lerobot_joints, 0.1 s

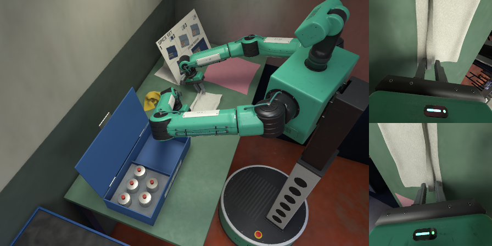R joints 68 2 -92 44 -92 100 -66, 616 -52 876, -47 -18 -86, 82 29 -50, 22. L joints 75 37 -107 84 -72 75 -28, 512 192 873, -47 -17 -87, -81 -30 50, 22. Torso joints 762. Base. Camera -140 946 2135, 42 -46 -78, -75 -66 -1
{"right_j1.pos": 68.4, "right_j2.pos": 2.3, "right_j3.pos": -91.9, "right_j4.pos": 43.8, "right_j5.pos": -91.8, "right_j6.pos": 100.3, "right_j7.pos": -66.4, "right_grip.pos": 20, "left_j1.pos": 74.6, "left_j2.pos": 36.7, "left_j3.pos": -107.1, "left_j4.pos": 84.4, "left_j5.pos": -71.7, "left_j6.pos": 75.2, "left_j7.pos": -28.5, "left_grip.pos": 20, "t1.pos": 761.7, "forward.pos": 0.0, "left.pos": 0.0, "turn_left.pos": 0.0}

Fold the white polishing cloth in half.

{"right_j1.pos": 68.4, "right_j2.pos": 2.7, "right_j3.pos": -91.8, "right_j4.pos": 44.7, "right_j5.pos": -92.0, "right_j6.pos": 99.7, "right_j7.pos": -66.0, "right_grip.pos": 20, "left_j1.pos": 74.8, "left_j2.pos": 36.8, "left_j3.pos": -107.2, "left_j4.pos": 84.8, "left_j5.pos": -72.3, "left_j6.pos": 74.7, "left_j7.pos": -28.0, "left_grip.pos": 20, "t1.pos": 761.7, "forward.pos": 0.0, "left.pos": 0.0, "turn_left.pos": 0.0}
